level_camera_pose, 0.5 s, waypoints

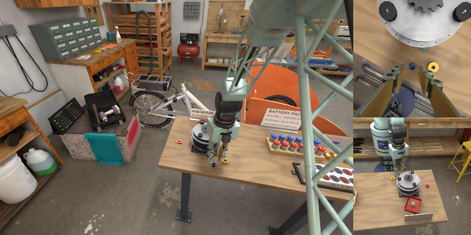R 201 664 532, 0 100 0, 98 0 18, 39. Base. Camera 732, 0 60 80, 100 0 0
R550666383500600500598500518039 B500500500

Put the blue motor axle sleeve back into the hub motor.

R550676383500600500598500518039
